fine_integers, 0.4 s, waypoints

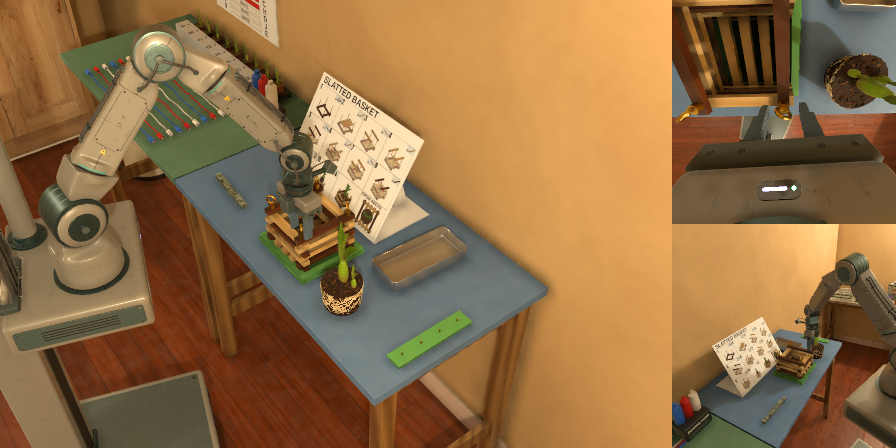R 540 -12 147, 0 0 -100, 37 -93 0, 42. Base. Camera 245 -1259 1298, 22 71 -66, 95 -31 -2
54038,-1174,14731,-30826,-5934,-37,4242,0,0,0

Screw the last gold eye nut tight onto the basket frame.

54096,-1085,14789,-28369,-13433,-20,885,1,-1,4
